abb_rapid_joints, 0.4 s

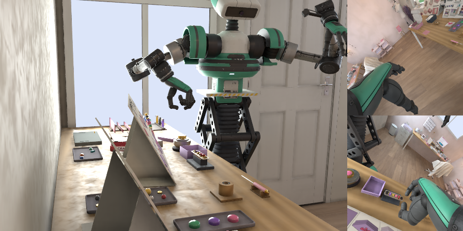R joints 18 64 -9 96 101 -89 -72, 406 -352 215, 0 0 -100, 11 99 0, 9, tips 17 29 106, 18 64 108, 7 44 74, -10 40 66, -21 39 60. L joints 55 59 -18 123 65 -106 38, 434 275 439, 0 0 -100, -100 0 0, 96, tips 15 12 123, 21 -106 124, 4 -106 125, -13 -107 122, -28 -104 102. Torso joints 340. Base. Camera 1621 -643 391, -97 21 -15, 21 98 1
T_ROB_R: MoveAbsJ [17.6,64.3,-8.5,95.9,101.3,-89.0,-72.0], vmax, fine, tool0;
T_ROB_R: g_MoveTo 9.5;
T_ROB_R: Set_thumb [17.3,29.4,106.1];
T_ROB_R: Set_index [17.6,64.1,108.3];
T_ROB_R: Set_middle [6.7,43.7,74.2];
T_ROB_R: Set_ring [-9.7,39.9,66.1];
T_ROB_R: Set_little [-21.2,39.1,59.6];
T_ROB_L: MoveAbsJ [55.2,58.8,-17.5,122.8,64.7,-106.3,38.3], vmax, fine, tool0;
T_ROB_L: g_MoveTo 96.0;
T_ROB_L: Set_thumb [15.0,12.0,123.1];
T_ROB_L: Set_index [21.1,-105.7,124.2];
T_ROB_L: Set_middle [4.0,-106.2,125.3];
T_ROB_L: Set_ring [-12.6,-106.9,121.5];
T_ROB_L: Set_little [-28.2,-104.4,102.2];
Set_torso [340.2];
Set_base [0.0,0.0,0.0];

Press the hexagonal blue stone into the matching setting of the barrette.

T_ROB_R: MoveAbsJ [-7.4,69.6,26.0,96.4,104.6,-90.5,-61.5], vmax, fine, tool0;
T_ROB_R: Set_thumb [17.3,29.3,106.2];
T_ROB_R: Set_index [17.6,63.5,108.3];
T_ROB_R: Set_middle [6.7,43.8,74.3];
T_ROB_R: Set_ring [-9.7,40.0,65.7];
T_ROB_R: Set_little [-21.1,39.4,59.5];
T_ROB_L: MoveAbsJ [55.2,58.8,-17.6,122.8,64.6,-106.3,38.2], vmax, fine, tool0;
Set_base [0.0,-0.1,0.0];
